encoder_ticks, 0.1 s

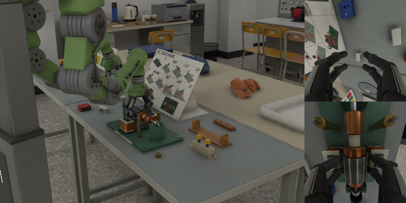R joints -26 -17 64 58 131 133 -12, 446 -22 879, 0 0 -100, -98 20 0, 43, tips 19 -30 146, 18 30 146, -18 30 146, -18 -30 146. L joints 10 -5 43 82 39 -116 7, 583 284 949, 42 7 -90, -85 38 -37, 38, tips 18 27 146, 18 -27 147, -18 -27 147, -18 27 147. Torso joints 746. Base. Camera -551 -1173 1488, 64 69 -34, 72 -69 -2
1754,1859,2780,2705,3533,3565,1911,43,19,-30,146,18,30,146,-18,30,146,-18,-30,146,2159,1995,2537,2980,2488,726,2131,38,18,27,146,18,-27,147,-18,-27,147,-18,27,147,746,0,0,2048

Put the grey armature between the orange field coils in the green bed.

1753,1862,2774,2703,3536,3560,1914,44,19,-31,146,18,31,146,-18,31,146,-18,-31,146,2159,1996,2536,2979,2488,727,2130,38,18,27,146,18,-27,146,-18,-27,146,-18,27,146,746,0,0,2048
